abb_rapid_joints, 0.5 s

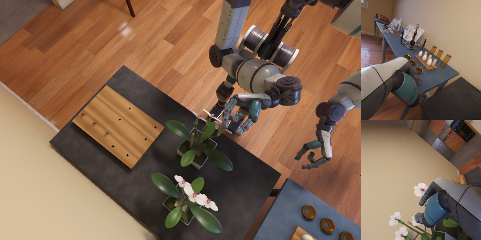R joints 18 -2 -58 122 -80 -95 140, 515 73 450, 99 13 -6, 13 -99 0, 12, tips 21 35 153, 23 81 155, 9 54 93. L joints -45 36 7 130 -35 -41 143, 342 426 133, 74 -27 -62, -35 -94 -1, 12, tips 21 -35 153, 23 -81 155, 9 -54 93. Torso joints 568. Base. Camera 786 56 1147, -26 -19 -95, -59 81 0
T_ROB_R: MoveAbsJ [17.9,-1.6,-57.8,121.8,-79.6,-94.8,139.5], vmax, fine, tool0;
T_ROB_R: g_MoveTo 12.3;
T_ROB_R: Set_thumb [21.5,34.9,153.0];
T_ROB_R: Set_index [23.0,81.4,154.7];
T_ROB_R: Set_middle [8.8,53.8,92.9];
T_ROB_L: MoveAbsJ [-45.3,36.3,6.6,129.7,-34.7,-41.4,143.5], vmax, fine, tool0;
T_ROB_L: g_MoveTo 11.9;
T_ROB_L: Set_thumb [21.2,-35.0,153.0];
T_ROB_L: Set_index [23.4,-80.7,154.8];
T_ROB_L: Set_middle [8.8,-53.9,93.2];
Set_torso [568.1];
Set_base [0.0,0.0,0.0];

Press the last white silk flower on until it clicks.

T_ROB_R: MoveAbsJ [19.1,-1.2,-57.0,118.5,-78.7,-93.6,143.0], vmax, fine, tool0;
T_ROB_R: Set_thumb [21.6,34.0,152.9];
T_ROB_R: Set_index [23.1,81.5,154.7];
T_ROB_R: Set_middle [8.8,53.8,93.1];
T_ROB_L: g_MoveTo 11.6;
T_ROB_L: Set_thumb [21.0,-34.8,153.0];
T_ROB_L: Set_index [23.4,-80.6,154.8];
T_ROB_L: Set_middle [8.8,-54.0,93.4];
Set_base [-0.1,0.1,0.0];
